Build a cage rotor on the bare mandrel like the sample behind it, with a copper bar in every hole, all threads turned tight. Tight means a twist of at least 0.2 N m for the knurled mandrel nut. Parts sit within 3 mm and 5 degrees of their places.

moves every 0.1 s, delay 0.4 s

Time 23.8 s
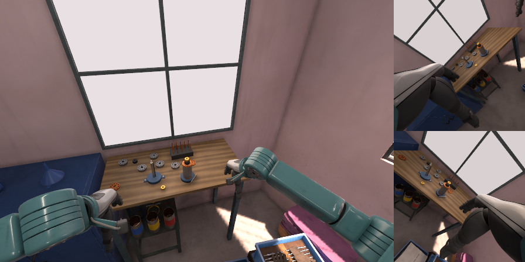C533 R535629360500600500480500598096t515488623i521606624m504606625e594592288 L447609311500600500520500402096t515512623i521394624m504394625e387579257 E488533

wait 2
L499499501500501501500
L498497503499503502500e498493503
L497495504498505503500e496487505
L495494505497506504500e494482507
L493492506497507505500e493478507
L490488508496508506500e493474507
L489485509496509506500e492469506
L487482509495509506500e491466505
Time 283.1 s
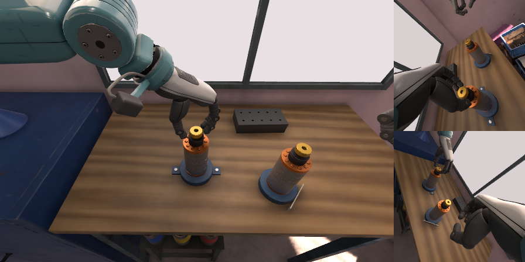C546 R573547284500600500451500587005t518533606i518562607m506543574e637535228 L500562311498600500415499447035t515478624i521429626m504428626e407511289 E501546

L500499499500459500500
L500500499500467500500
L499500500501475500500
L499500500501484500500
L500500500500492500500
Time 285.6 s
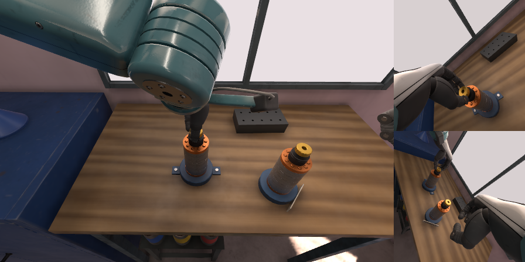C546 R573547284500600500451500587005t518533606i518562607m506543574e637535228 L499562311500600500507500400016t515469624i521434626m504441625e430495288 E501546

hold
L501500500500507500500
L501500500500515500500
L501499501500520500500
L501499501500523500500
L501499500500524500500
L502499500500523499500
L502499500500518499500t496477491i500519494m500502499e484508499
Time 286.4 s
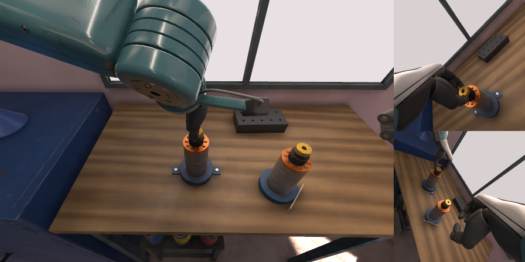C547 R573547284500600500451500587005t518533606i518562607m506544574e637535228 L499562311499600500485500401016t518469624i521434626m504442625e425497288 E501546

L502499499500513500500
L503499499500510500500
L501500500500500500500t494477491i500520493
L500500500
Lt493478492m501502499
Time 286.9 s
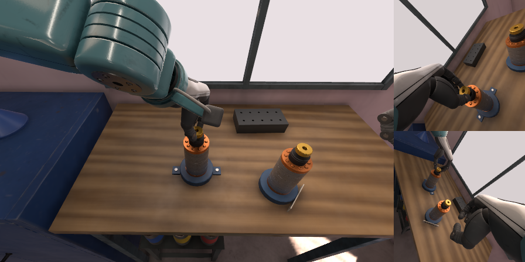C547 R573547284500600500451500587005t518533606i518562607m506544574e637535227 L499562311499600500457500410015t521469624i520433626m504444624e416502288 E501546

hold
hold
Lt496479493i498519494
Lt496489497i499509498m500501500
Lt500500499i501500500m500499500
Lt500501500i501499500
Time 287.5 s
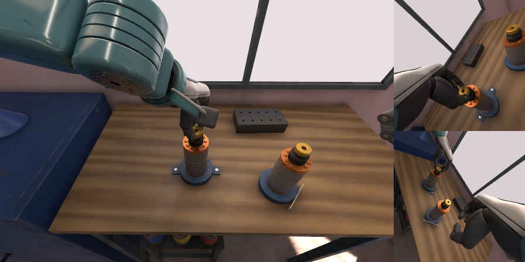C546 R573547284500600500451500587005t518533606i518562607m506543574e636535228 L499562311499600500457500410016t520469624i521433626m504443624e416502288 E501546

Lt500501500i500499500m500498500
Lt499501500i500498500m500497500
Lt499502500i500497500m500496500
Lt497509500i499492499m500487500
Lt496510500i499495499m501484500
Lt496506500i499498499m501488500
Lm501496501
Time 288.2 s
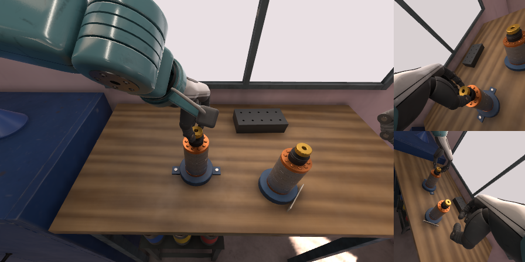C547 R573547284500600500451500587005t518533606i518562607m506543574e636535228 L499562311499600500457500410022t520472624i522430626m503440625e416502288 E501546

hold
Li500501500
hold
hold
L500500500500498500500t500499500
L500500500500494500500t500495499i500502499m500502499
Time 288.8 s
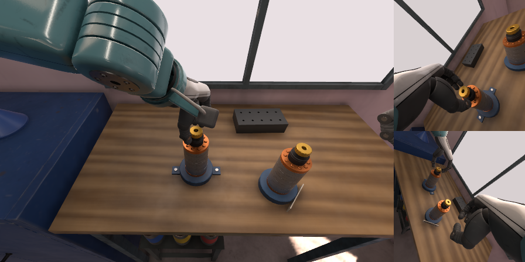C547 R573547284500600500451500587005t518533606i518562607m506544574e636535228 L499562311499600500457500410039t516480625i521427625m504426626e416502288 E501546

L501499500500486500500t499498500i500501500m500502500
L502499500500479500500t500496500i500502500m500502500
L502500500500477500500t500493499i500504500m500503500
L501500500500478500500t500501500i500500501m499500500e523489499
L501500500501484500500i500499500m500499500
L501500499501491500500
hold
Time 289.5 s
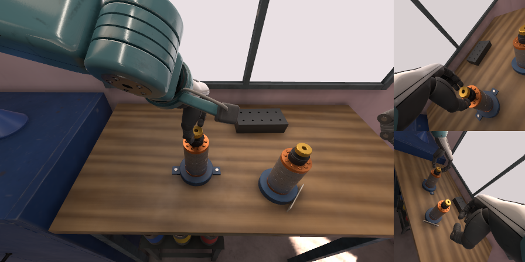C546 R573547284500600500451500587005t518533606i518562607m506544574e636535228 L499562311500600500483500402031t515475624i521429625m505429625e423499289 E501546

L500499500500499500500
hold
L500500500
hold
hold
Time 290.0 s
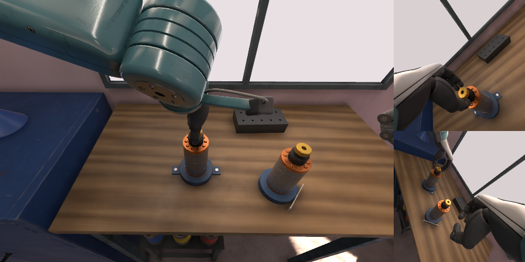C547 R573547284500600500451500587005t518533606i518562607m506543574e636535228 L500562311500600500499500400035t515478624i521428625m504428625e428496289 E501546

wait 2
Lt500495500i500504500m500505500
hold
Li500504500m500505500
Lt500496500i500504500m500505500
Lt500496500i500504500m500505500
Li500504500m500505500
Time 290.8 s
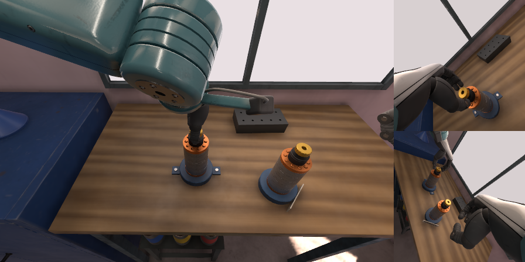C547 R573547284500600500451500587005t518533606i518562607m506543574e636535228 L500562311500600500499500400031t515476624i521430625m504430625e428496289 E501546

L500500500499500500500t500501500i500499500m500505500
Lt500496499i500503499m500501499
Lt501486496i499509498m500504498
Lt502480494i499512496m500505497
L500500500
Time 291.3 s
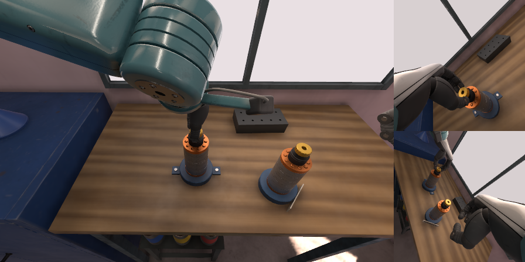C547 R573547284500600500451500587005t518533606i518562607m506543574e636535228 L500562311500600500499500400022t515472625i521434626m504437626e428496289 E501546

Li500512497m500506498
Lt502482494i500513496
Lt502481494
Li499513496
Lt502480494
L500500500500502500500t503479493i499514496
L500500500500509500500
L500500501500517500500t503478492i499515495
L500500501500522499500t502477492i498516495m500506498
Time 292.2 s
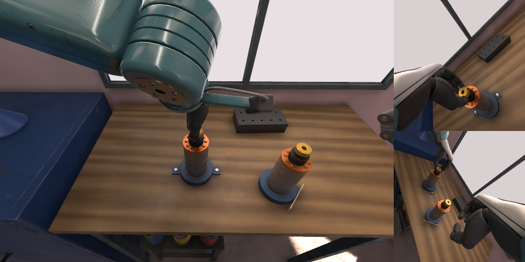C547 R573547284500600500451500587005t518533606i518562607m506544574e637535228 L500562311500600500499500400018t515470624i522435625m504439625e428496289 E501546

L501500501500525499500t501475491i498517494
L501500501500527500500t499475491i499518494e477512499
L502500500500527500500m501503498
L502500500500525500500t496475491
L501500500500521500500
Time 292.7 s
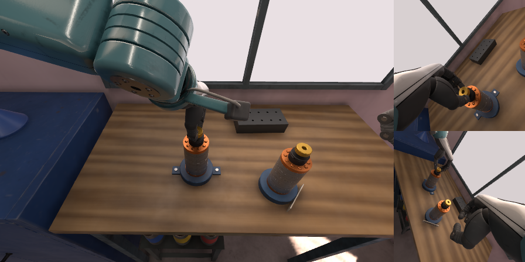C546 R573547284500600500451500587005t518533606i518562607m506544574e637535228 L500562311500600500469500405017t519470624i520435625m504441624e419501289 E501546

L501500501500513500500t494476491m501505498
L501500500
L501500500t491476490
hold
Lt493482494i500513496m501503499
